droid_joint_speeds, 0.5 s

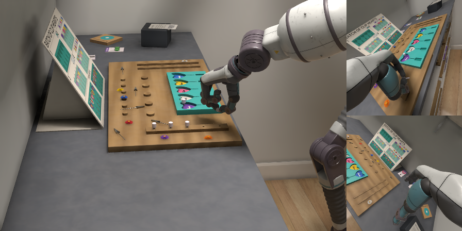R joints 26 143 -35 123 -22 7 153, 537 -546 284, 0 0 -100, 100 0 0, 119, tips 21 -14 152, 30 130 154, 6 130 155. L joints 122 45 -119 99 114 -26 -28, 725 96 55, -3 -9 -100, -43 90 -7, 0, tips 25 -43 134, 28 -68 136, 9 -55 80. Torso joints 442. Camera 1542 1374 696, -43 -81 -40, -88 47 0

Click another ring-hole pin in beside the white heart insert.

[0.01, 0.00, 0.00, 0.00, 0.00, 0.00, 0.00, 0.00, 0.000, 0.000, 0.000, 0.000, 0.000, 0.000, 0.000, 0.000, 0.000, 0.31, -0.08, -0.41, 0.26, -1.44, 0.32, 1.32, 1.00, 0.000, 0.000, 0.000, 0.000, 0.000, 0.000, 0.000, -0.002, -0.002, -0.001]
